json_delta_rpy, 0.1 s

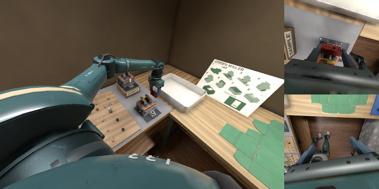R 367 -310 493, 0 0 -100, 0 -100 0, 110. L 569 307 127, -1 0 -100, -26 -97 0, 62. Base. Head 38 42. Camera 95 52 582, 58 46 -67, 62 -79 0

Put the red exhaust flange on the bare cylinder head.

{"left": {"position": {"x": 3.9, "y": -2.0, "z": -17.6}, "grip": 0.49}}
